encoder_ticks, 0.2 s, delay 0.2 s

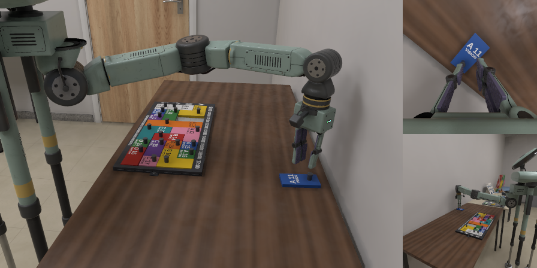R joints -8 100 93 57 79 94 100, 841 -235 67, -1 0 -100, -51 86 1, 28. Torso joints 548. Base. Camera 452 -954 517, 14 89 -44, 99 -15 1
1959,3187,3107,2693,2950,3112,3190,28,548,0,0,2048

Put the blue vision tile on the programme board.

1995,3181,3112,2645,2959,3106,3204,28,548,0,0,2048
